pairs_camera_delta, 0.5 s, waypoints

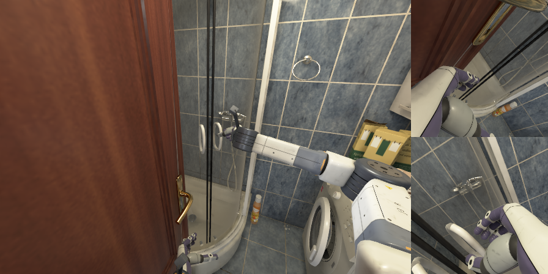R 79 -17 736, -62 11 78, 72 -30 62, 34, tips 15 23 124, 21 71 125, 4 71 125, -13 72 122, -27 74 109. L -7 402 594, 74 8 67, 66 14 -74, 96, tips 15 12 123, 21 -106 124, 4 -106 125, -13 -107 122, -28 -104 102. Head -29 26. Camera 1482, 0 -90 -44

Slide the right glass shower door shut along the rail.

R: position x=-60 y=+8 z=-32 rotation rx=-1.3 ry=+3.9 rz=+0.8 grip=+1 thumb thumb_x=+0 thumb_y=-1 thumb_z=+0 index index_x=+0 index_y=+0 index_z=+0 middle middle_x=+0 middle_y=+0 middle_z=+0 ring ring_x=+0 ring_y=+0 ring_z=+0 little little_x=+0 little_y=-1 little_z=+0 | L: position x=+0 y=+0 z=-1 rotation rx=+0.0 ry=-0.1 rz=+0.0 thumb thumb_x=+0 thumb_y=+0 thumb_z=+0 index index_x=+0 index_y=+0 index_z=+0 middle middle_x=+0 middle_y=+0 middle_z=+0
